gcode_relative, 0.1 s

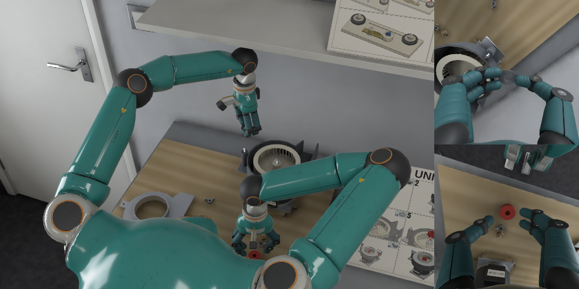R 281 -80 69, -1 1 -100, -33 94 1, 43, tips 0 -31 145, 12 30 147, -12 30 147. L 560 46 218, 0 0 -100, 71 70 0, 19, tips 0 21 130, 12 -15 131, -12 -15 131. Base. Camera -441 -353 1207, 64 32 -70, 39 -92 -6

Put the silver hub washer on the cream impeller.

T1 G91 G1 X0.0 Y0.0 Z0.0 A0.0 B0.0 C0.0 S43.4
T2 G91 G1 X-9.5 Y-22.9 Z-3.2 A0.0 B0.0 C0.0 S4.2
